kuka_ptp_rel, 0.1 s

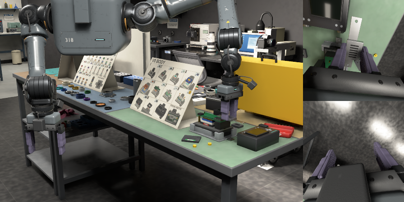R joints 25 -9 -30 83 15 -110 17, 511 -10 957, 0 0 -100, 0 -100 0, 94. L joints 22 114 -63 115 -47 6 -34, 221 593 1000, 0 0 -100, 72 -69 0, 35. Torso joints 682. Base. Camera 1501 492 1393, -96 -15 -26, -15 99 -2

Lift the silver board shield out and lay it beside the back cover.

L: PTP_REL {A1 -1.20, A2 -4.09, A3 1.47, A4 -4.07, A5 -0.96, A6 -0.97, A7 -1.34}
L: GRIP(0.0)
